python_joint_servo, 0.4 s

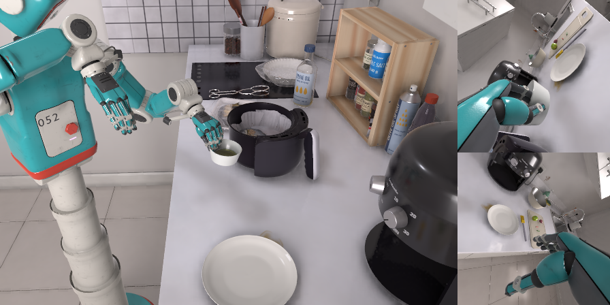R joints 120 14 -82 108 -97 98 -87, 299 32 321, 0 0 -100, 100 0 0, 63, tips 10 -8 81, 14 69 82, 3 70 83, -8 70 80, -19 69 68. L joints -9 29 27 132 46 -67 -7, 315 251 147, 38 -3 -92, -91 16 -38, 0, tips 11 -28 81, 12 -39 82, 4 -32 83, -8 -30 79, -18 -33 71. Torso joints 483. Camera 866 -283 696, -55 59 -59, 74 68 0
right.servo_j([2.094, 0.249, -1.429, 1.889, -1.688, 1.717, -1.521])
right.gripper.move(0.063)
right.move_thumb(0.010, -0.008, 0.081)
right.move_index(0.014, 0.069, 0.082)
right.move_middle(0.003, 0.070, 0.083)
right.move_ring(-0.008, 0.070, 0.080)
right.move_little(-0.019, 0.069, 0.068)
left.servo_j([-0.166, 0.514, 0.471, 2.304, 0.802, -1.173, -0.125])
left.gripper.move(0.000)
left.move_thumb(0.011, -0.028, 0.081)
left.move_index(0.012, -0.039, 0.082)
left.move_middle(0.004, -0.032, 0.083)
left.move_ring(-0.008, -0.030, 0.079)
left.move_little(-0.018, -0.033, 0.071)
torso.move(0.483)

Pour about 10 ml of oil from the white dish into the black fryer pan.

right.servo_j([2.095, 0.251, -1.428, 1.893, -1.687, 1.717, -1.520])
left.servo_j([-0.050, 0.678, 0.663, 2.279, 0.754, -1.375, 0.046])
left.move_thumb(0.006, -0.046, 0.071)
left.move_index(0.013, -0.028, 0.078)
left.move_middle(0.004, -0.028, 0.080)
left.move_ring(-0.008, -0.028, 0.078)
